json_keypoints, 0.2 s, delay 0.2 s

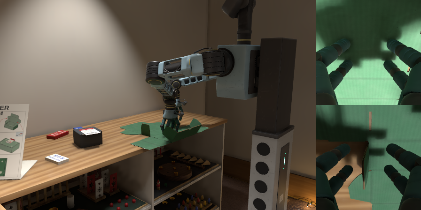R 541 -114 824, 0 0 -100, -1 100 0, 50, tips 19 -33 131, 19 33 131, -19 33 131, -19 -33 131. L 457 30 788, 0 0 -100, -1 100 0, 51, tips 19 33 131, 19 -34 131, -19 -33 131, -19 33 132. Base. Camera -526 1220 1230, 66 -73 -18, -74 -67 0
{"right": {"points": [541.3, -113.9, 944.4, 541.7, -149.2, 824.4, 541.2, -79.0, 824.3], "thumb": [18.9, -33.1, 131.0], "index": [18.6, 33.2, 131.1], "middle": [-18.6, 33.2, 131.1], "ring": [-18.6, -33.3, 131.2]}, "left": {"points": [457.6, 30.0, 908.2, 456.8, 65.6, 788.3, 457.4, -5.0, 788.1], "thumb": [18.5, 33.3, 130.8], "index": [18.6, -33.5, 131.2], "middle": [-18.6, -33.2, 131.1], "ring": [-18.6, 33.0, 131.6]}, "base": [0.0, 0.0, 0.000]}

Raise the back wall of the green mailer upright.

{"right": {"points": [541.4, -113.7, 944.1, 541.9, -151.3, 824.2, 541.3, -76.5, 824.0], "thumb": [18.9, -44.1, 131.0], "index": [18.6, 27.2, 131.1], "middle": [-18.6, 20.6, 129.2], "ring": [-18.6, -20.6, 129.3]}, "left": {"points": [457.4, 29.9, 907.8, 456.8, 65.2, 787.9, 457.4, -5.1, 787.8], "thumb": [18.6, 33.0, 131.3], "index": [18.6, -34.0, 131.4], "middle": [-18.6, -33.6, 131.1], "ring": [-18.6, 33.4, 131.6]}}
